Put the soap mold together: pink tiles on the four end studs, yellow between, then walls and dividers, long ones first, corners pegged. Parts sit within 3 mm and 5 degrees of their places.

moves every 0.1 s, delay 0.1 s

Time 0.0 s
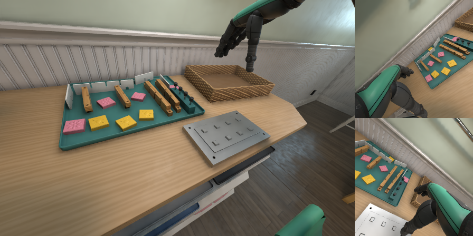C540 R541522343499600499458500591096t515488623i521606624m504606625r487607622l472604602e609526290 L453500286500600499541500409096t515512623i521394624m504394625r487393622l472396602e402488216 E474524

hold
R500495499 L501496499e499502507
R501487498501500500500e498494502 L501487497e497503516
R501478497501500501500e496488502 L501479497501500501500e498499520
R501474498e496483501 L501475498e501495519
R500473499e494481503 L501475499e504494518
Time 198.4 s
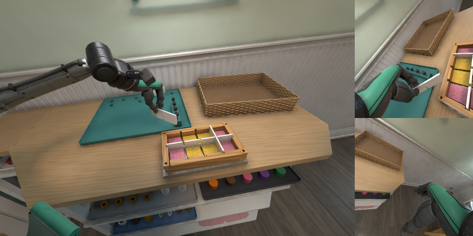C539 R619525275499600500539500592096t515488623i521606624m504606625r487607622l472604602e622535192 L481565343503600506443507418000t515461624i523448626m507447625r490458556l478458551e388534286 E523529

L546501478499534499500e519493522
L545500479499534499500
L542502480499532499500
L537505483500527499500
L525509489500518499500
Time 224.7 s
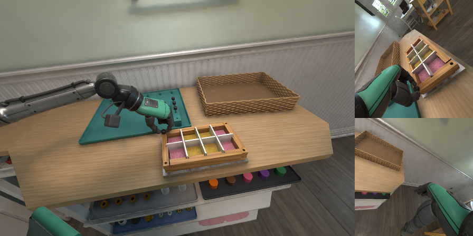C539 R619525274499600500539500592096t515488623i521606624m504606625r487607622l472604602e622534192 L483580331501599515401503487009t515471624i515437625m506455563r490457556l478458551e385536282 E523529

Li500498500m500501504r500501504l500501503
L500499500i500498500m500501508r500502507l501502506
L500494500m500500505r500500504
L500488501m500500504r500500504l500501502
L501481507m500500502r500500502l500500502
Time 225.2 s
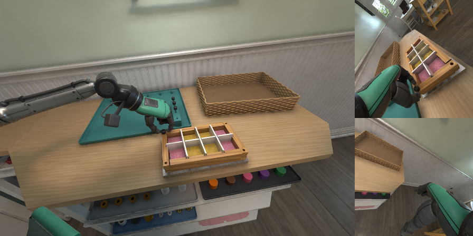C539 R619525275499600500539500592096t515488623i521606624m504606625r487607622l472604602e622534192 L483579331501599515401503487012t515472624i515433625m506456570r490459562l479460556e385536282 E523529

L502478515t500501500m500500502r500500502
L504484532m500500502e514492521
L506494548m500500502r500500501l501500502e520491527
L507499559m500500502r500501501
L508501563500500499500m500500502
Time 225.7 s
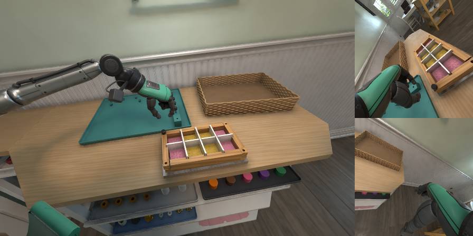C539 R619525275499600500539500592096t515488623i521606624m504606625r487607622l472604602e622534192 L485571345501599515401503487013t515473624i515433625m506456572r490459565l478461558e391533291 E523529

L508500564r500501501
L507500563500500499500
L507502558e541498528
L506504550e539499522
L504507534e527502513
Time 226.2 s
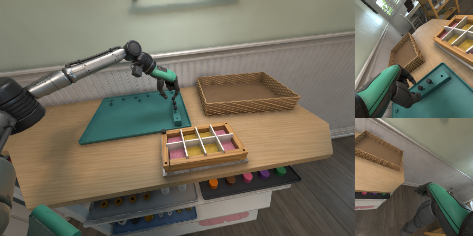C539 R619524274499600500539500592096t515488623i521606624m504606625r487607622l472604602e622534192 L489571378503599513401504488013t515473624i515433625m507457574r490460566l479461560e411532307 E523529

L501510517
L499508506
hold
L500500500
hold
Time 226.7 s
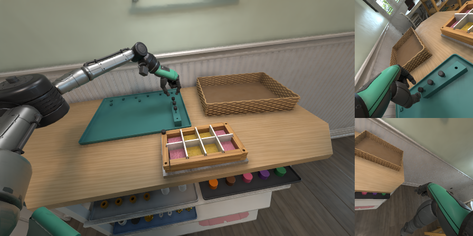C539 R619525275499600500539500592096t515488623i521606624m504606625r487607622l472604602e622534192 L490575388503599514401505488013t515473624i515433625m507457574r490460566l479461560e419533312 E523529

hold
L500502501501500499500
L499504501
L499509500
L500512500
